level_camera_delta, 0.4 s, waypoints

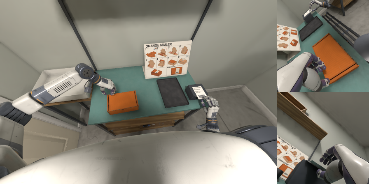R 493 617 329, -13 7 99, -1 -100 7, 22, tips 15 28 124, 21 65 125, 4 66 125, -12 66 121, -28 68 109. L -211 553 342, -20 98 -4, -96 -20 -18, 26, tips 15 -26 125, 21 -67 126, 4 -67 126, -12 -67 121, -27 -69 109. Base. Head -9 57. Camera 1542, 0 84 54, 100 0 0

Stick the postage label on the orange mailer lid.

R498500513500500500501t500500500i500500500m500501500r500500500l500500500 L500500500500500500501t500500500i500500500m500500500r500500500l500500500 B500500500 E500500
